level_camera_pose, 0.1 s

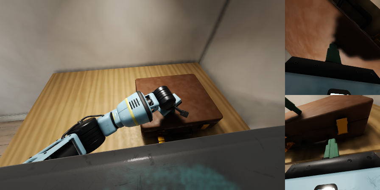R 318 588 186, -16 31 94, 99 1 16, 0. L 168 520 326, 40 88 26, -74 48 -47, 0. Base. Head -8 50. Camera 1429, 0 76 64, 100 0 0
R579647297484531594599501516000 L542630332540588526426548453000 B500500500 E500500

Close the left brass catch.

R571650294482531594598501518000 L542633332539588526425547452000
